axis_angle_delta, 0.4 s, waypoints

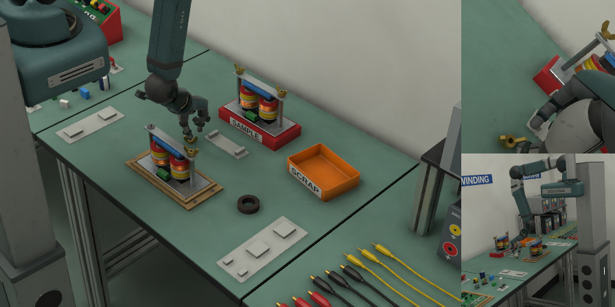R 451 88 39, 3 1 -100, 98 17 4, 11, tips 15 28 124, 15 65 125, 6 44 74. Base. Camera -419 -1095 1136, 50 60 -62, 76 -65 -1

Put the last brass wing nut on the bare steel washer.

position: 0.0 -0.1 -1.9; rotation: -0.67 -0.05 0.74 2.0; gripper: 1.1; thumb: 0.0 0.0 0.0; index: 0.0 0.0 0.0; middle: 0.0 0.0 0.0
base: 0.0 0.0 0.0
